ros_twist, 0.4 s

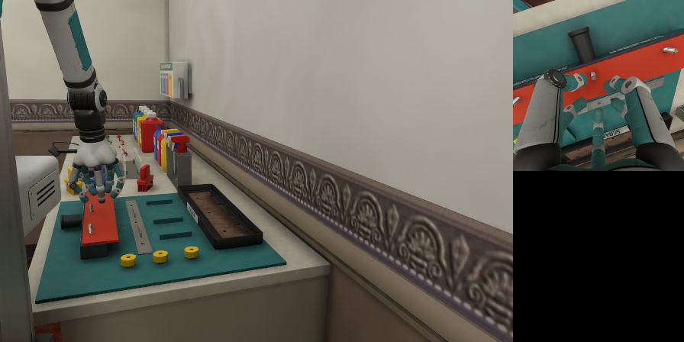R 557 -86 100, 17 -3 -98, 52 -85 12, 51, tips 0 -40 147, 26 -8 147, 18 24 147, -18 25 147, -27 -9 147. Camera -502 -309 411, 96 -17 -23, -17 -99 3

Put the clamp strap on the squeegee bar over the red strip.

twist: {linear: {x: 0.010, y: -0.014, z: 0.004}, angular: {x: -0.07, y: -0.06, z: 0.21}}
gripper: {position: 0.031}
thumb: {thumb_x: 0.000, thumb_y: 0.026, thumb_z: -0.002}
index: {index_x: -0.006, index_y: 0.002, index_z: 0.001}
middle: {middle_x: -0.002, middle_y: -0.003, middle_z: -0.002}
ring: {ring_x: 0.005, ring_y: -0.005, ring_z: -0.002}
little: {little_x: 0.004, little_y: 0.003, little_z: -0.001}
